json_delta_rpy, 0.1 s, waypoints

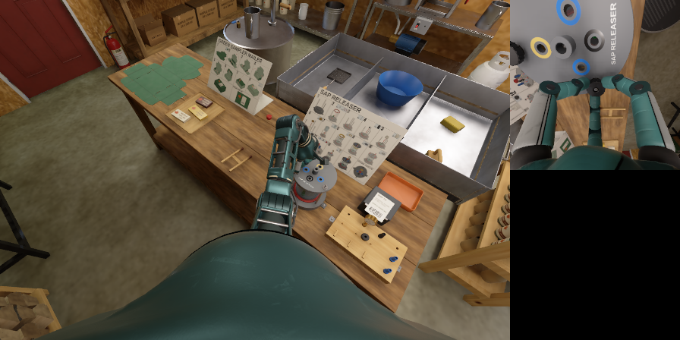R 574 -157 201, 0 1 -100, -22 97 1, 22, tips 0 -18 151, 17 10 151, -17 10 151. Base. Head 1 57. Camera 101 2 900, 54 1 -84, 3 -100 0

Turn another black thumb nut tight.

{"arm": {"position": {"x": -0.6, "y": 0.5, "z": 0.1}, "rotation": {"roll": -0.3, "pitch": -0.1, "yaw": -38.2}, "grip": 0.06, "thumb": {"thumb_x": 0.0, "thumb_y": 1.0, "thumb_z": -0.5}, "index": {"index_x": -1.9, "index_y": -1.4, "index_z": -0.9}, "middle": {"middle_x": 2.1, "middle_y": -1.6, "middle_z": -1.0}}, "base": {"forward": -0.1, "left": 0.0, "turn_left": 0.0}, "head": {"pan": 0.3, "tilt": 0.0}}
